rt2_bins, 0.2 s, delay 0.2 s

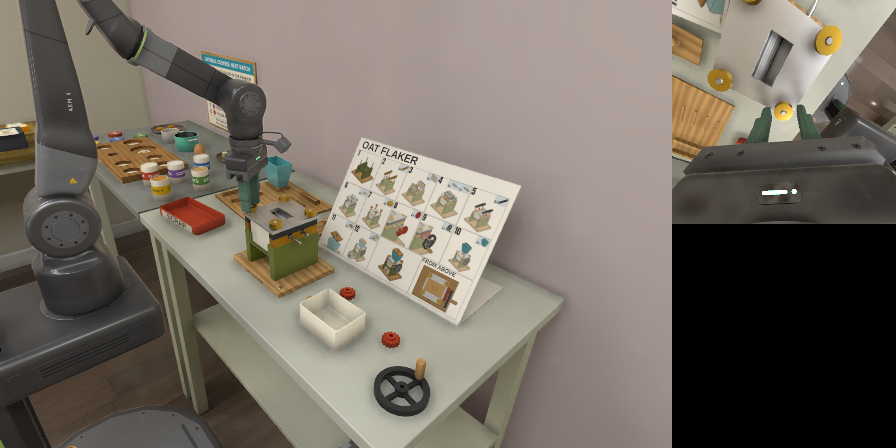R 406 -101 1027, -1 0 -100, -82 -57 0, 36. Base. Camera -20 -872 1431, 59 66 -47, 76 -65 2

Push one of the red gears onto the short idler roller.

0 134 102 140 135 123 104 172 128 128 128
